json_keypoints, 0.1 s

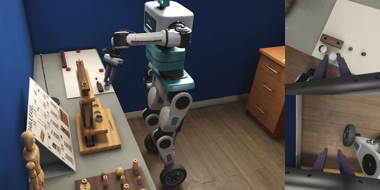R 20 -341 467, 0 0 -100, 0 100 0, 36. L 395 -60 839, 32 19 -93, 52 -85 0, 31. Base. Camera 651 1476 1728, -26 -80 -54, -96 29 3
{"right": {"points": [19.5, -341.2, 587.0, 19.7, -369.0, 466.9, 19.6, -313.1, 467.0]}, "left": {"points": [357.1, -83.1, 949.9, 408.4, -81.6, 838.5, 381.7, -38.1, 838.5]}, "base": [0.0, 0.0, 0.000]}

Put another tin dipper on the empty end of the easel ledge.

{"left": {"points": [357.0, -83.0, 952.5, 407.6, -80.4, 841.0, 382.4, -39.3, 841.0]}}
